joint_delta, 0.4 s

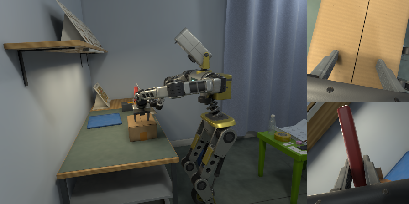R joints 62 66 -105 115 -56 -89 162, 495 -342 208, 89 -27 35, -1 -81 -59, 22. L joints 93 23 -103 84 108 -56 -35, 487 -3 120, 0 -43 -90, -100 -1 0, 76. Torso joints 406. Base. Camera 598 1318 556, -14 -96 -23, -98 16 -6

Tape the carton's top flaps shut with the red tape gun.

R529529529551529527454478 L494496497491497503496501 B500500500
